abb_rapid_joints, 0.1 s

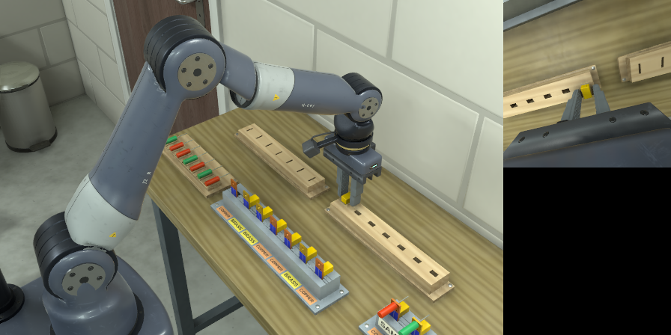R joints 14 42 71 0 67 -9, 566 -121 47, 0 0 -100, 8 100 0, 25. Torso joints 463. Base. Camera -112 -703 827, 47 62 -62, 77 -63 -4
MoveAbsJ [13.5,42.0,71.0,0.0,66.9,-8.7], vmax, fine, tool0;
g_MoveTo 24.8;
Set_torso [463.4];
Set_base [0.0,0.0,0.0];

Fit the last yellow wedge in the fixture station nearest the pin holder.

MoveAbsJ [13.5,41.9,71.1,0.0,66.9,-9.2], vmax, fine, tool0;
g_MoveTo 0.0;
Set_base [0.0,0.1,0.0];
